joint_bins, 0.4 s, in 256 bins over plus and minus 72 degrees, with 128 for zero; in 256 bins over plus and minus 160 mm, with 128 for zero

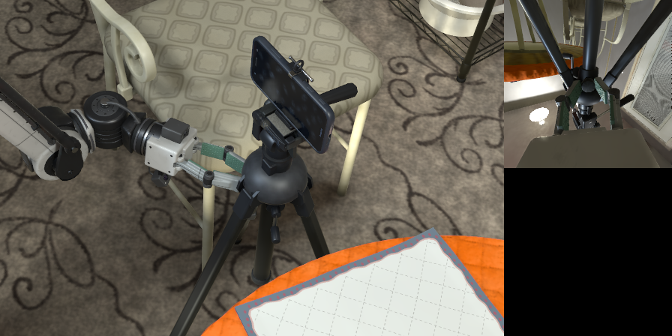R joints -42 54 157 -90 59 76, 730 350 745, 96 -28 0, 28 93 -24, 28. Torso joints 89. Base. Camera 802 -435 1845, -4 59 -81, 99 15 6

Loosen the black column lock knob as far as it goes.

128 128 128 128 128 106 87 128 128 128 128
